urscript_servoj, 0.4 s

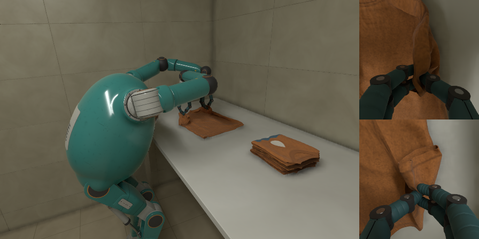R joints 122 16 -74 81 95 -85 -80, 417 175 69, -4 11 -99, -99 16 5, 0, tips 0 -4 146, 12 5 147, -12 3 147. L joints 125 61 -98 83 -73 77 44, 596 193 73, 2 -1 -100, 100 -2 2, 0, tips 0 7 146, 12 -6 147, -12 -5 148. Torso joints 376. Base. Camera -102 -993 490, 36 87 -34, 91 -40 -5
servoj([2.1262, 0.2778, -1.2994, 1.4082, 1.6571, -1.4764, -1.3946]) # right
rq_move(255) # right
set_thumb([0.000, -0.004, 0.146]) # right
set_index([0.012, 0.005, 0.147]) # right
set_middle([-0.012, 0.003, 0.147]) # right
servoj([2.1891, 1.0625, -1.7150, 1.4460, -1.2712, 1.3379, 0.7733]) # left
rq_move(255) # left
set_thumb([0.000, 0.007, 0.146]) # left
set_index([0.012, -0.006, 0.147]) # left
set_middle([-0.012, -0.005, 0.148]) # left
set_torso([0.376])
set_base([0.000, 0.000, 0.0000])

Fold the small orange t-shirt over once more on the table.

servoj([2.1463, 0.2721, -1.2908, 1.4469, 1.6423, -1.4651, -1.2734]) # right
set_thumb([0.000, 0.021, 0.130]) # right
set_index([0.012, -0.016, 0.136]) # right
set_middle([-0.012, -0.018, 0.135]) # right
servoj([2.2046, 1.0592, -1.7163, 1.3965, -1.2781, 1.3497, 0.8163]) # left
set_thumb([0.000, -0.020, 0.130]) # left
set_index([0.012, 0.015, 0.136]) # left
set_middle([-0.012, 0.017, 0.135]) # left
